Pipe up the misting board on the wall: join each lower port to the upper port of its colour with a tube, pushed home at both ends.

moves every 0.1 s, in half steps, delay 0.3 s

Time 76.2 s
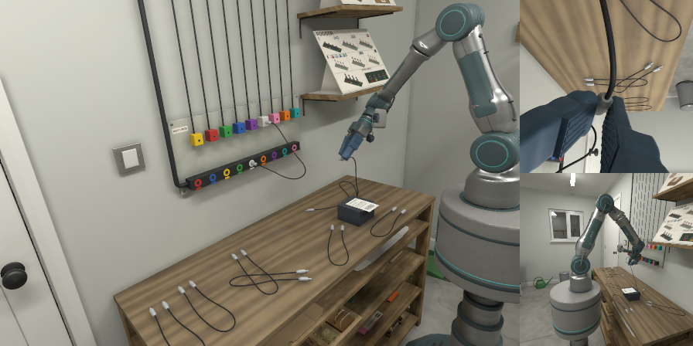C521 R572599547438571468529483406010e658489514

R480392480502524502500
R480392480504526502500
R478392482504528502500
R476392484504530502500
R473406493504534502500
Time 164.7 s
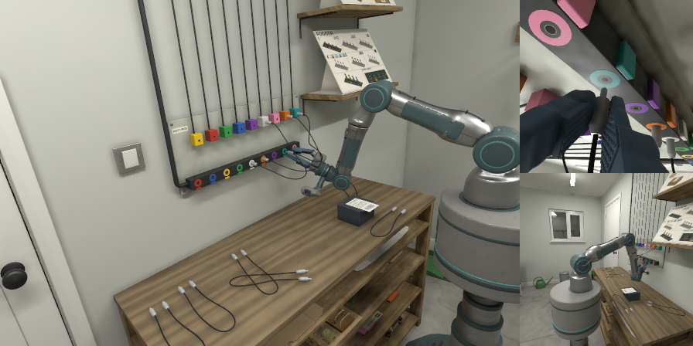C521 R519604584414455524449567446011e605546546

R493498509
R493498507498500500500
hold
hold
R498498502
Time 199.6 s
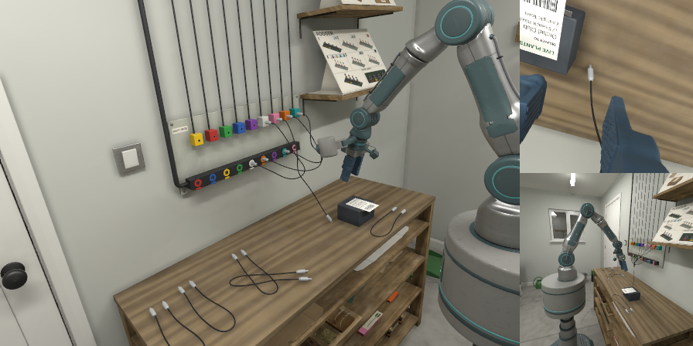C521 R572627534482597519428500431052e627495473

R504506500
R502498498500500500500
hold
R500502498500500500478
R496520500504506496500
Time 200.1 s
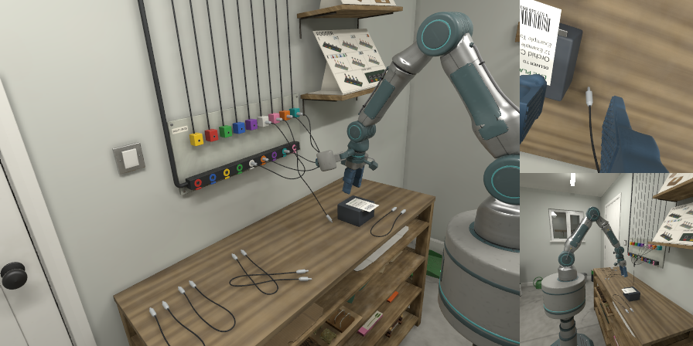C521 R574635535485598516427500432052e623499478

R492544503509512489500
R484568506512516483500
R481582508516520480500
R477582512518524478500
R476576518522526478500
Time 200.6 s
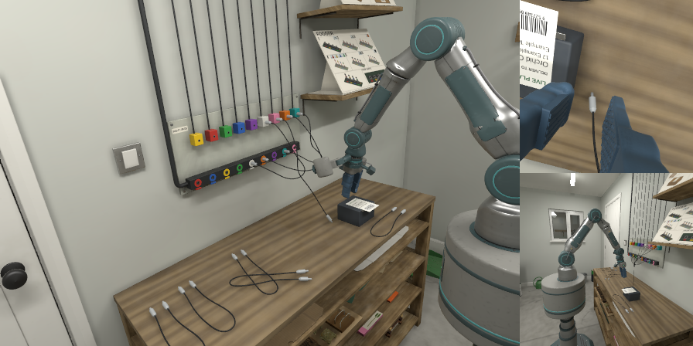C521 R572643536493598521423508437030e616504481

R470568527522526476500
R463562536522524476500
R452548549520524476500
R446534561520524478500
R449516557518522482500
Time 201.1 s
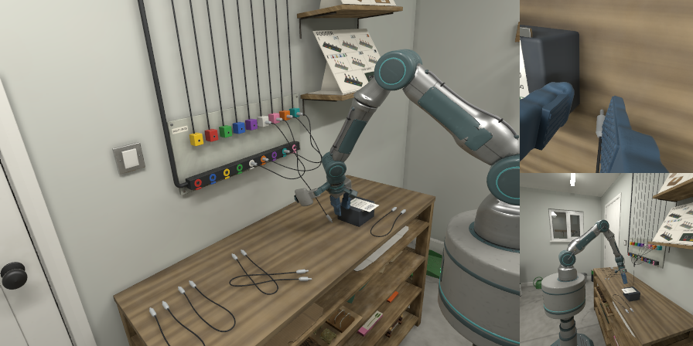C521 R564663542520591535416534458030e593524487

R462504546515516487500
R478496526
R493496511504502498500
hold
hold
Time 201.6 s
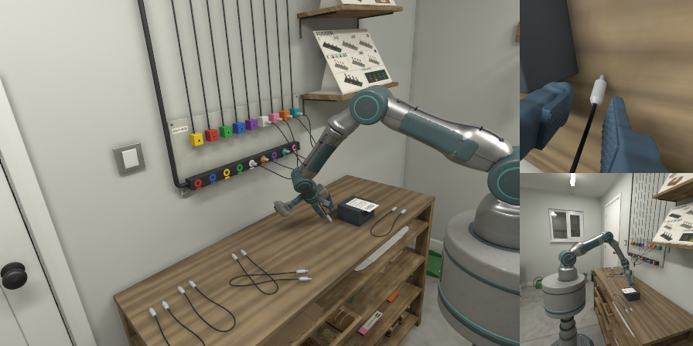C521 R553668554539582542417551477030e581544491

hold
hold
R504496500
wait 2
R504498500
hold
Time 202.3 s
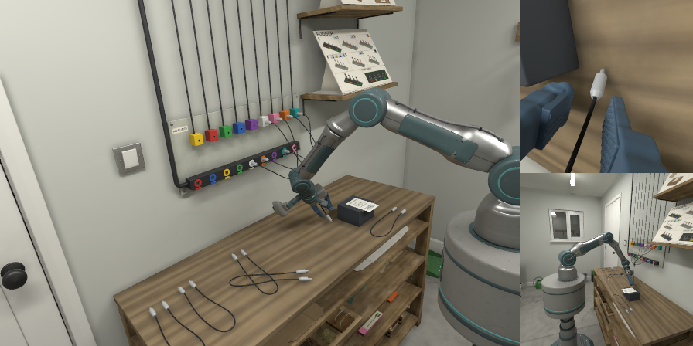C521 R553668555539582542417552478030e581545490

hold
R509510507500500502500
R515522515502498504500
R522532520
R520532518502498504500
R513526515
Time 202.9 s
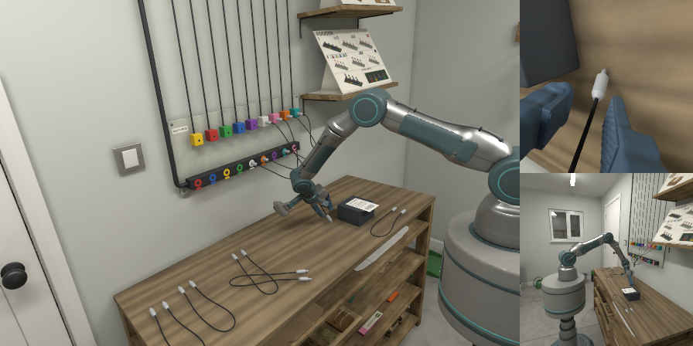C521 R555670556538582543417551478030e581546492

R509516509
R504504504
hold
hold
hold
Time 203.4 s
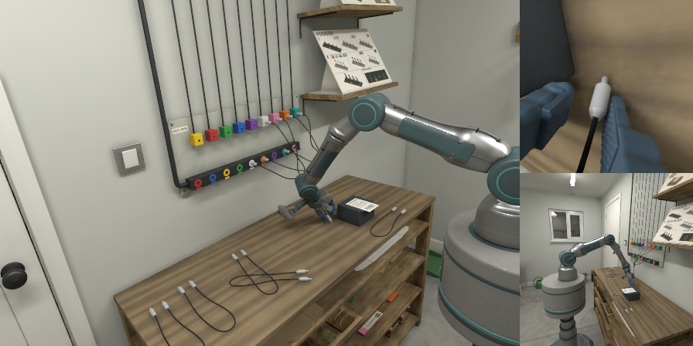C521 R557676560537582544416550477030e582549495

R502498500500500500470
hold
hold
hold
hold
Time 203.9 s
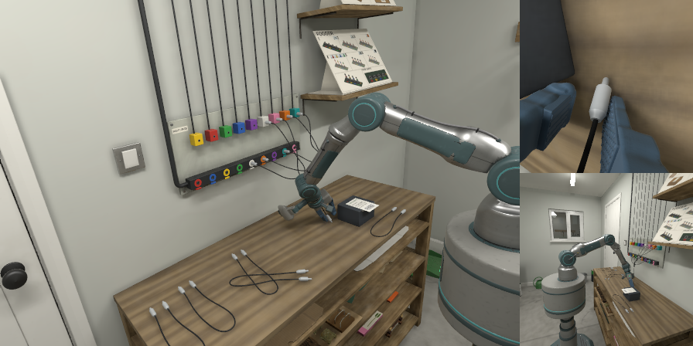C521 R558676560537582544416550477012e582549495

hold
R500494498
R500486498
R498476500
R498468500
R498468500
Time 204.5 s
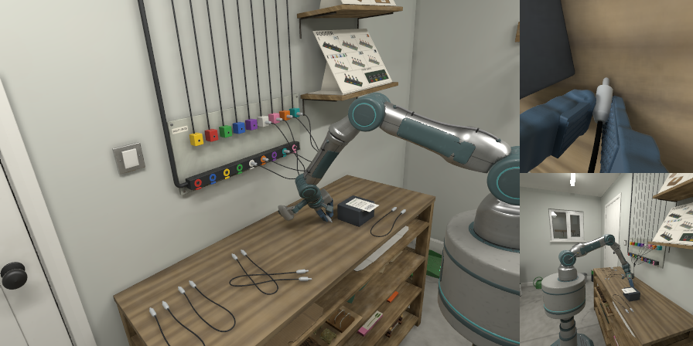C521 R557676560537582544416550477011e582548495

R498474500
R500482500
R500490500
hold
hold
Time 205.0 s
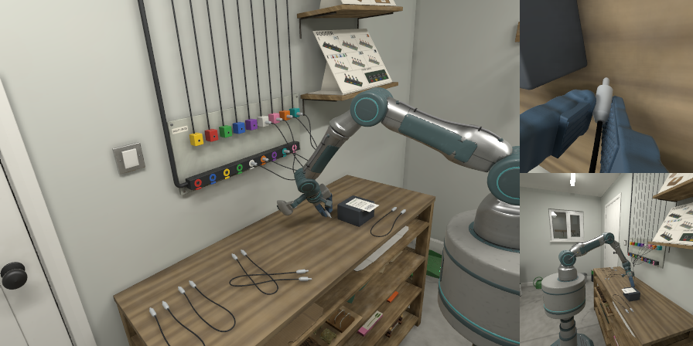C521 R556670560537582544416550477011e583545494

hold
hold
R511486491495496507500
R520474482489492513500
R531458471486490523500
R535452465483488530500
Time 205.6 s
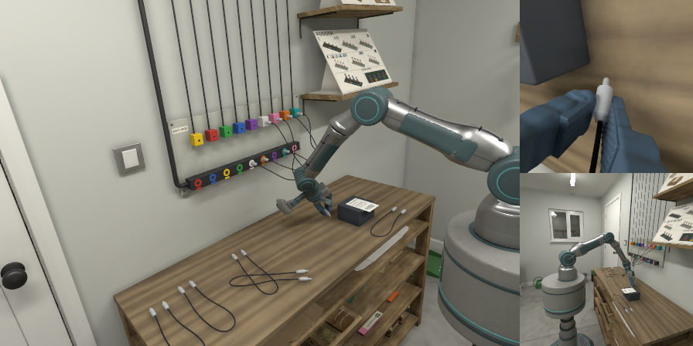C521 R556669560537582544416550477011e584543493

R539446462483488534500
R539444462485488536500
R535446466490490537500
R529446471494492539500
R524450478498492538500
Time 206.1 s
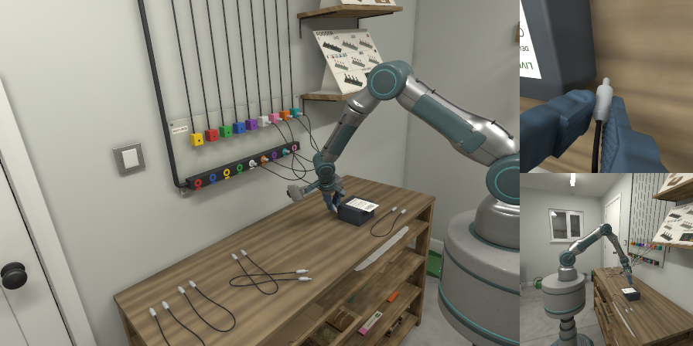C521 R564658552511593536410525463011e601519490

R518452482502492540500
R513454491508494539500
R508456497510496537500
R500460504514496537500
R493460513518496536500
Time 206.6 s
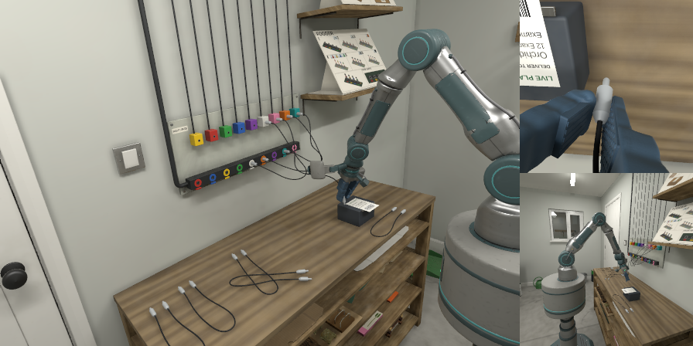C521 R570646546476591533411492455011e619505486

R488460521521496534500
R481462530523496532500
R476468539525496532500
R468472543529496529500
R463474550531496529500
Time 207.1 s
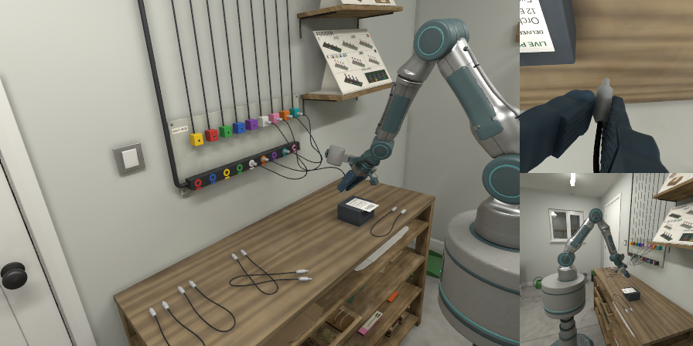C521 R569635550448574543418472449011e626503487

R457476552531498527500
R457480552533498525500
R457480550535498525500
R460478548535500525500
R464476544534500523500
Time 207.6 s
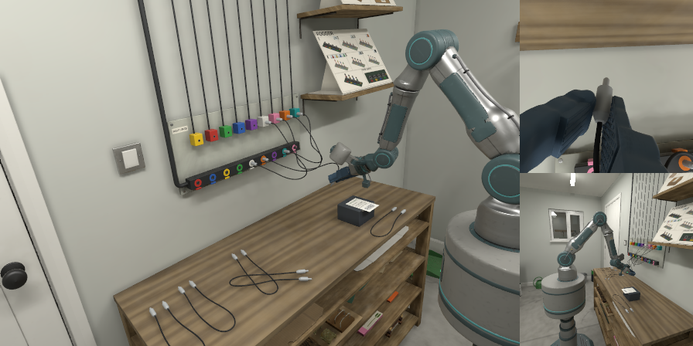C521 R560629562431546556428466439011e621512498

R468476539536502521500
R471476535536502521500
R473476533536504521500
R473474533536504521500
R471470533536504521500
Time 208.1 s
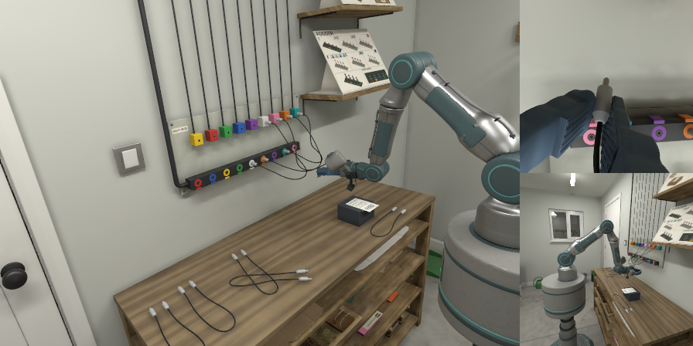C521 R550624574425513565434473430011e614527508

R471466533536504521500
R473462531536504521500
R476462526536506521500
R482460522534506521500
R484460518534506521500
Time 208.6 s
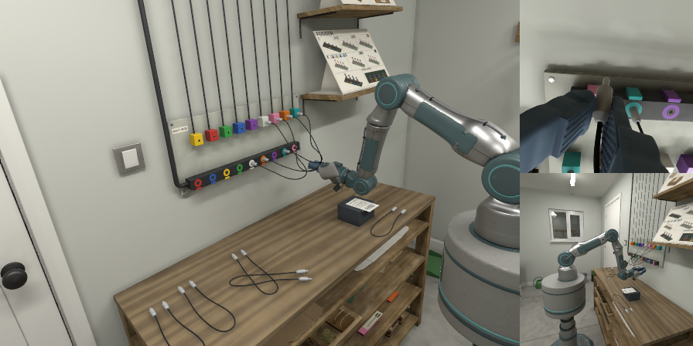C521 R542618584428479566436485425011e607543515

R487458513534506521500
R489460509534506521500
R492466505528506517500
R494476503519504512500
hold
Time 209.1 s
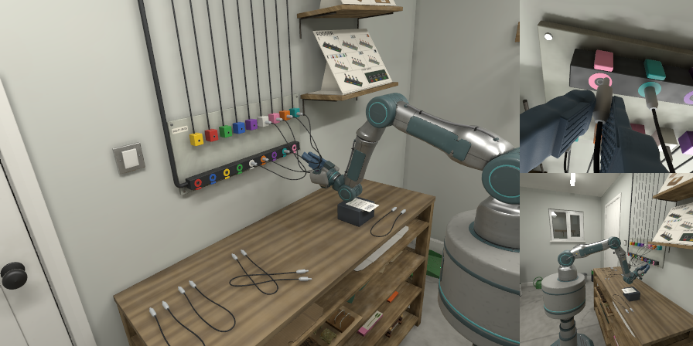C521 R538608590438448558434496425011e602558518

hold
hold
hold
hold
R500496496
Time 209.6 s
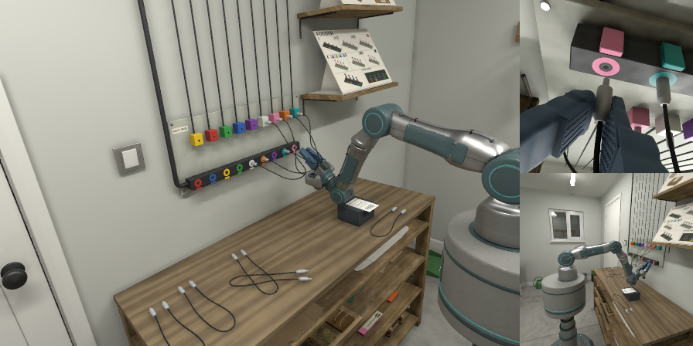C521 R536604590443437553432500427011e600562518

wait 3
R496488504
R491480511
R485480515
R483488516500502500500
R483494516
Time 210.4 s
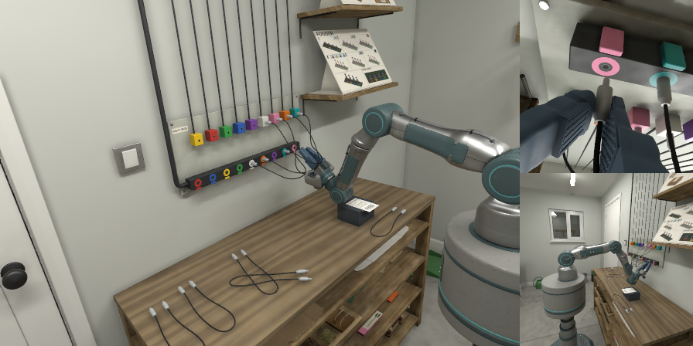C521 R535603592443437553432500427011e600562518

R483496516
R487496513
R491496509
hold
hold
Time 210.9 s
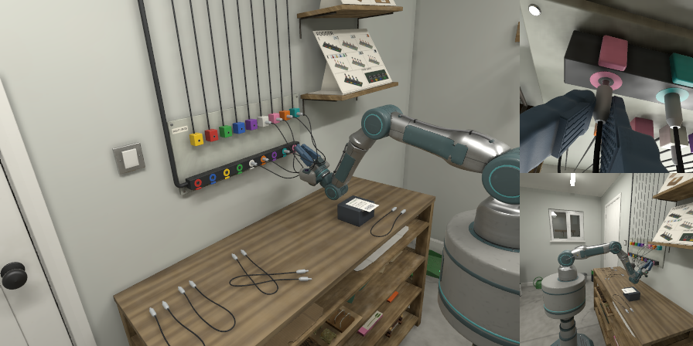C521 R532601596444437553431500427011e600564518

R493496507500502500500
R491494509500504500500
R483492516
R478488522
R474486525
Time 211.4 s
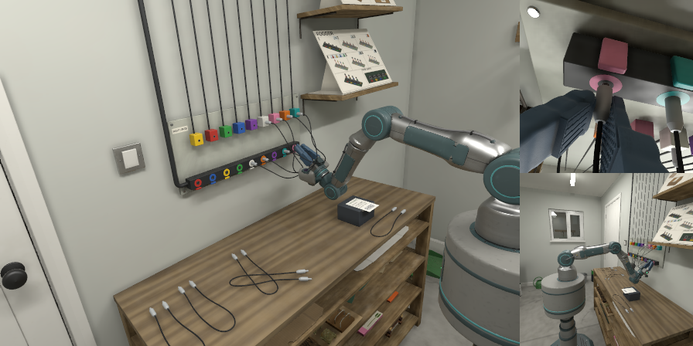C521 R531601596445436554430500428011e599565518

R474484525
R474486525
R476486522
R487492511
R500500500
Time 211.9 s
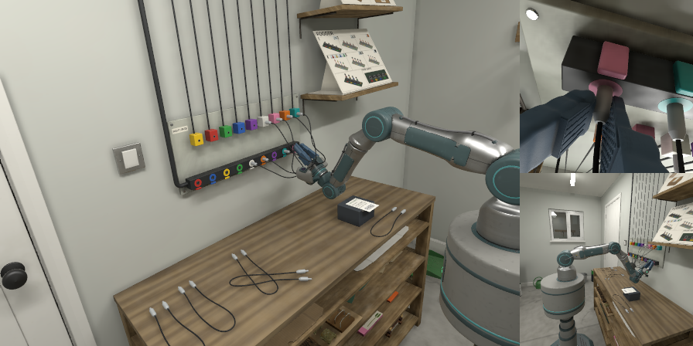C521 R530601597445437555429500429011e598566518

R502500498
hold
R500500498
hold
R500500498500498500515
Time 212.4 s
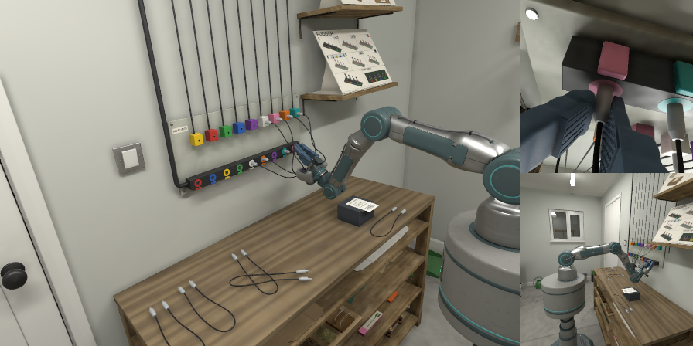C521 R530601597445436554430500429011e599565518

hold
hold
hold
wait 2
R504498498
R507502491
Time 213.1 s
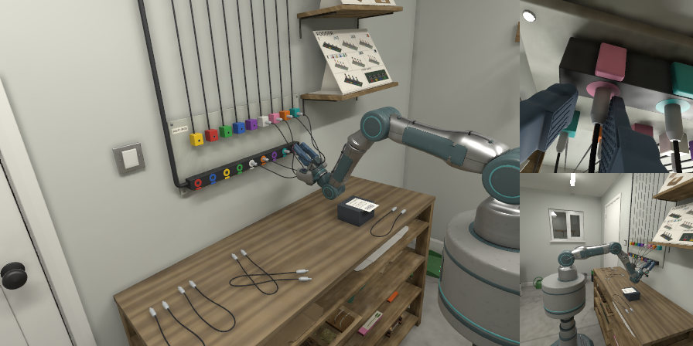C521 R530601597445436554430500428026e599565518

R509508487498500498500
R512520483491500493500
R514530479485500485500
R518538476478500480500
R518540478473500474495
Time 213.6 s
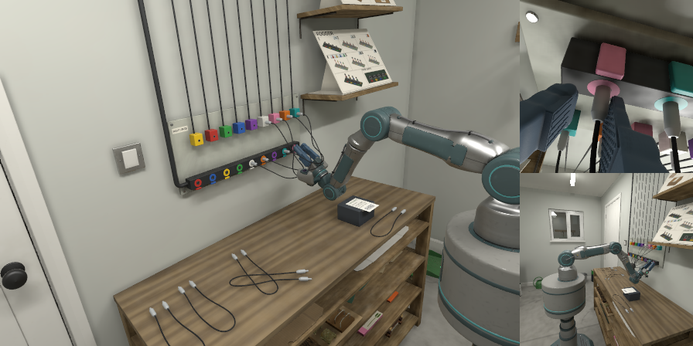C521 R531603596444438555430500428026e599563518

R522538478471502475500
R532534475470504479500
R551526465469512489500
R568518457470520499500
R578512452470526505500
